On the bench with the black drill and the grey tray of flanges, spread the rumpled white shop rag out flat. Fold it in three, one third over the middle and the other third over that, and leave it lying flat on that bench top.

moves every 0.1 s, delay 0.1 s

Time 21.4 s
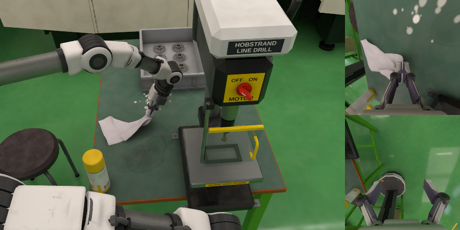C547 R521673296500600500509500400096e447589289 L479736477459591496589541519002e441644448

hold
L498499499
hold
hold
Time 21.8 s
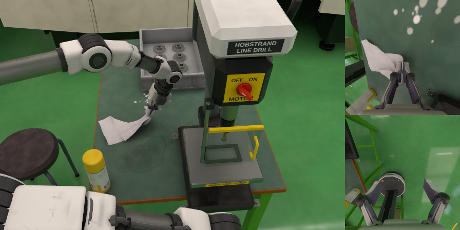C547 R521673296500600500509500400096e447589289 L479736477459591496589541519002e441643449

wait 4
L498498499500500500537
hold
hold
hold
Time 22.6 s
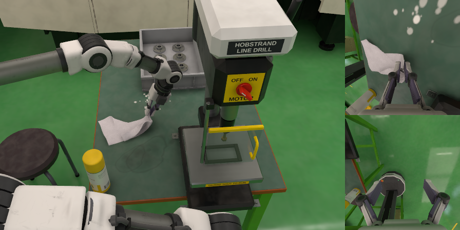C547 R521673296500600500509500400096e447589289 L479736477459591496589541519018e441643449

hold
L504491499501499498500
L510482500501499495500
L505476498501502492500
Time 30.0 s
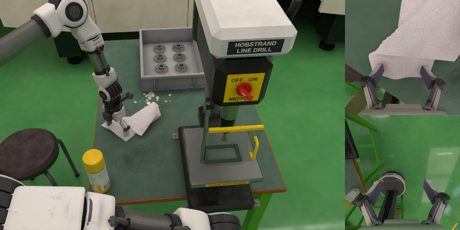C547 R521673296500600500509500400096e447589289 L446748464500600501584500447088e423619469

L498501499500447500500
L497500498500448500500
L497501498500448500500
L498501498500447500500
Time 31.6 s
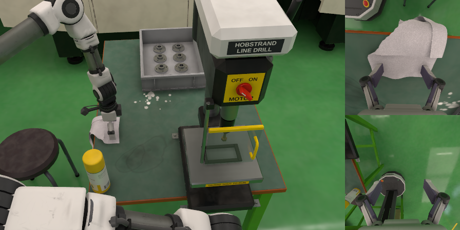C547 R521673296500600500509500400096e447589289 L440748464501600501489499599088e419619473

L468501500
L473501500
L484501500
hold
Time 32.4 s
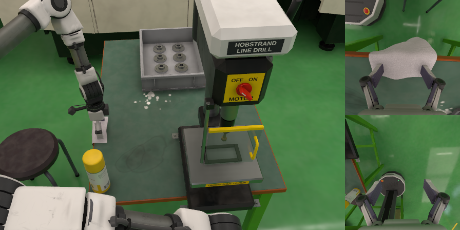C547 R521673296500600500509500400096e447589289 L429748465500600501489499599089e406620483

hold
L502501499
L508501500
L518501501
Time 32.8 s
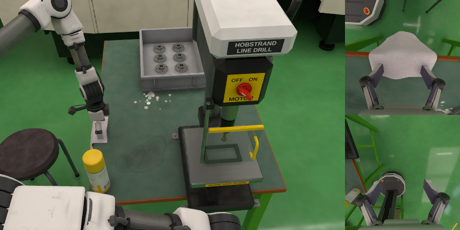C547 R521673296500600500509500400096e447589289 L429748465500600501489499599089e407620482

L527501503
L533501504
L535501504
L535500504
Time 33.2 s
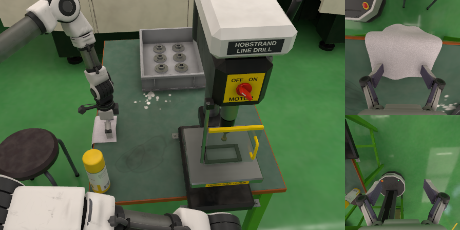C547 R521673296500600500509500400096e447589289 L440748466500600501489499599089e415619476

L535500504
L535501504
L535501504
L535501503
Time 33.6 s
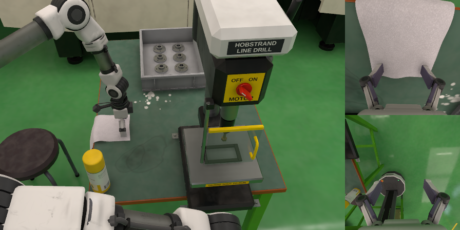C547 R521673296500600500509500400096e447589289 L453748468500600501489499599089e425620467

L535500503
L535500504
L535501504
L531501503
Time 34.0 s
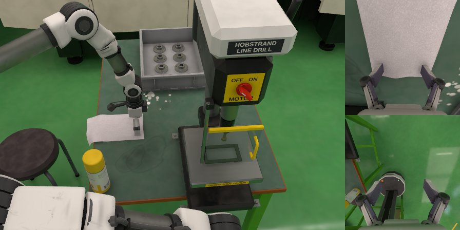C547 R521673296500600500509500400096e447589289 L467748470500600501489499599088e432623460

L524500501
L515500500
L507501500
hold
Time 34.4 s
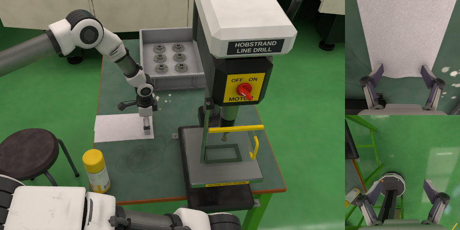C547 R521673296500600500509500400096e447589289 L476748471500600501489499599088e436627455

hold
L498489499500501500505
L497480498500504500500
L492481494500514500500
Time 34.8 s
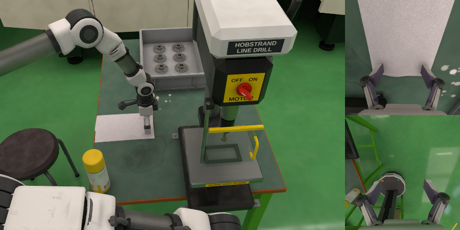C547 R521673296500600500509500400096e447589289 L476746471500600501490499599091e436626455

L486489490500525500500
L482495488500534500500
L481497488500538500500
L480499487500539501500
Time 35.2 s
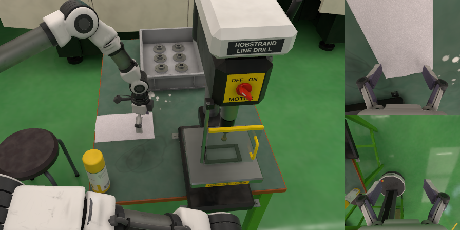C547 R521673296500600500509500400096e447589289 L471742467501600500525499597094e433620457

L480498487500539501500
L480498486500539500500
L479498487500539500500
L479498487500538500500
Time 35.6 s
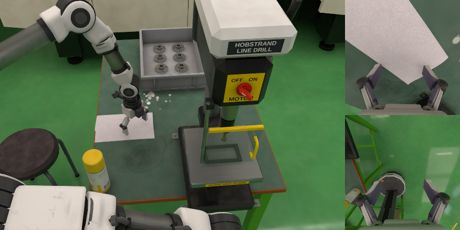C547 R521673296500600500509500400096e447589289 L464742462501600500571499570094e431616458

L479498487500538500500
L481498487500535500500
L484499489500530500500
L487504492500522501500
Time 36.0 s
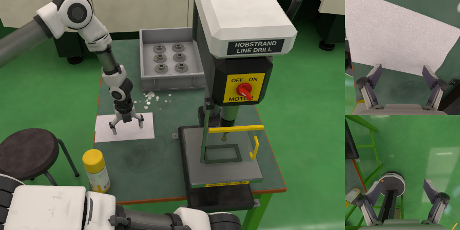C547 R521673296500600500509500400096e447589289 L457742458501600500596499527094e429614459

L491511495500514501500
L495516497
L497516498
L497511499
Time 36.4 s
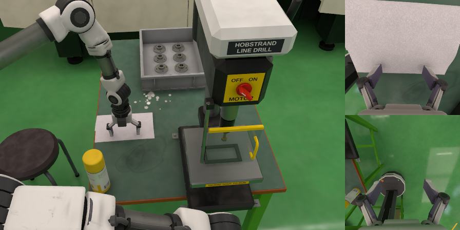C547 R521673296500600500509500400096e447589289 L454747456500600500600500510094e430616459

L498504499500500499500
hold
hold
hold
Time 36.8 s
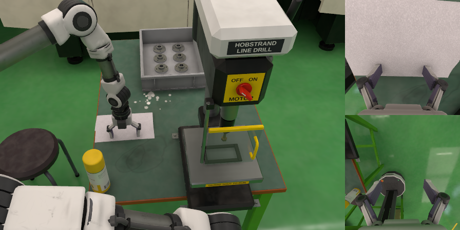C547 R521673296500600500509500400096e447589289 L454749456500600500600500510094e432619458

hold
L498500499
L498501499
hold
L497500499500498500500
L496500499500494500500
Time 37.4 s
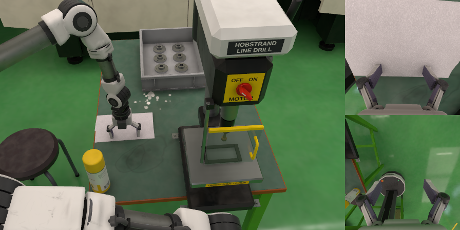C547 R521673296500600500509500400096e447589289 L454749456500600500600500510094e432619458

L495501500500490500500
L495501500500488500500
L493501500500487500500
L491501500500483500500
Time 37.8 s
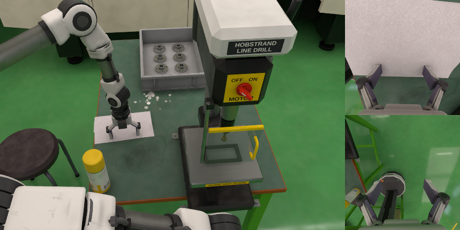C547 R521673296500600500509500400096e447589289 L454749456500600500598500520095e431619459

L490501501500480500500
L489501501500479500500
L488501501500479500500
L488501501500479500500
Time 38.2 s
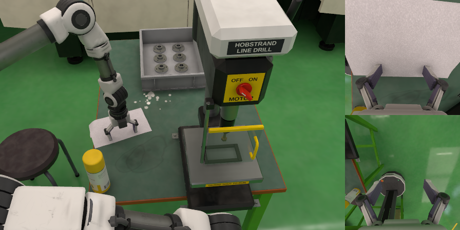C547 R521673296500600500509500400096e447589289 L451749457500600500590500543094e430619461

L488501501500479500500
L488501500500479500500
L488501500500479501500
L488501501500479501500
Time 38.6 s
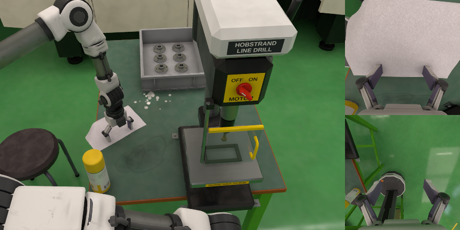C547 R521673296500600500509500400096e447589289 L448749458501600500575499566094e427618464

L489501501500479500500
L489501500500479500500
L489501500500479500500
L489501500500479500500
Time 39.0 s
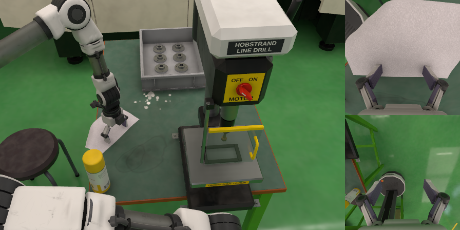C547 R521673296500600500509500400096e447589289 L445749459501600500554499584094e425618466

L489501500500479500500
L489501501500479500500
L489501501500479500500
L489502501500479500500
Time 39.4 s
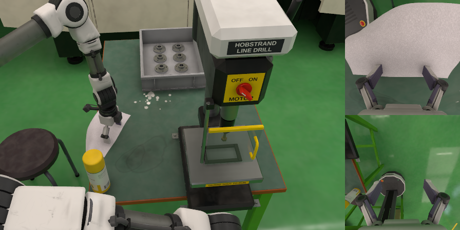C547 R521673296500600500509500400096e447589289 L441749459500600501528499596094e423619469

L487502501500480500500
L484501501500484500500
L481501502500487500500
L480501503500488500500
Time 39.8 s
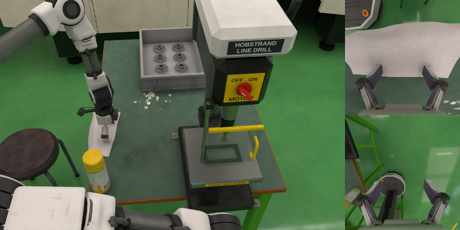C547 R521673296500600500509500400096e447589289 L437749460501600501503499600094e419619473

L480501503500490500500
L482501503500494500500
L486501502
hold
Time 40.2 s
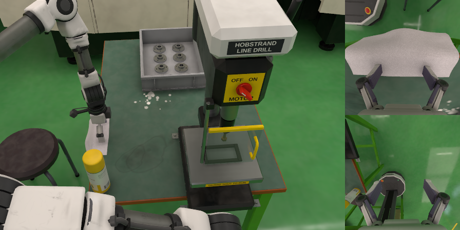C547 R521673296500600500509500400096e447589289 L430749462501600501490499600095e411620479

hold
hold
hold
hold
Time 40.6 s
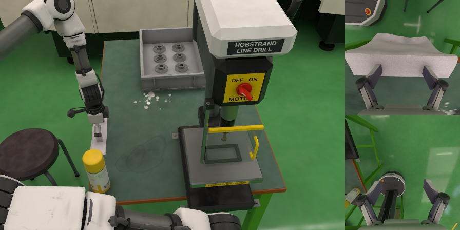C547 R521673296500600500509500400096e447589289 L429749462501600501490499599095e410620480

hold
hold
hold
hold
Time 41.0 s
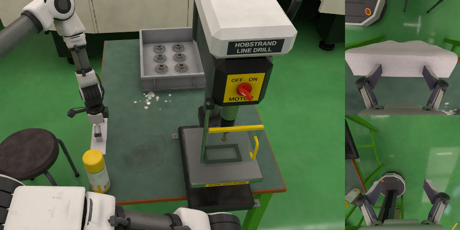C547 R521673296500600500509500400096e447589289 L429749462501600501490499599095e410620480

hold
hold
hold
hold
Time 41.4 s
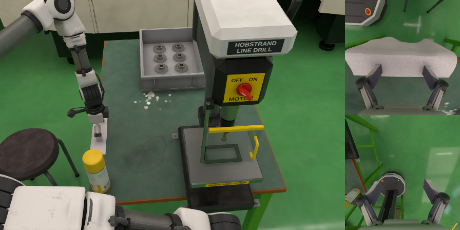C547 R521673296500600500509500400096e447589289 L429749462500600501490499599095e410620480

hold
hold
hold
hold
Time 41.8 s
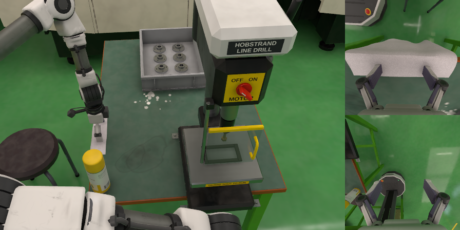C547 R521673296500600500509500400096e447589289 L429749462500600501490499599095e410620480

hold
hold
hold
hold
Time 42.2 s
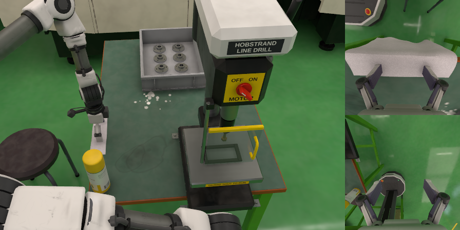C547 R521673296500600500509500400096e447589289 L429749462500600501490499599095e410620480

hold
hold
hold
hold
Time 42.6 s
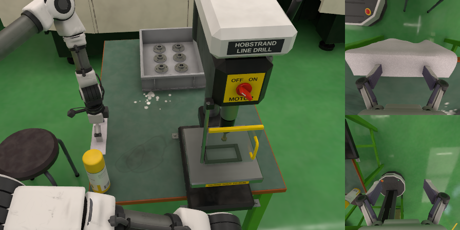C547 R521673296500600500509500400096e447589289 L429749462500600501490499599095e410620480

hold
hold
hold
hold
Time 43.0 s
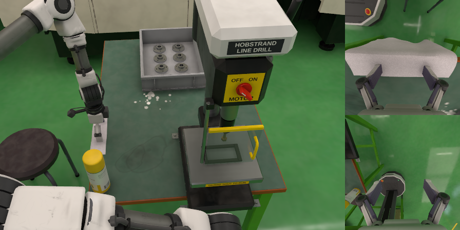C547 R521673296500600500509500400096e447589289 L429749462500600501490499599095e410620480

hold
hold
hold
hold
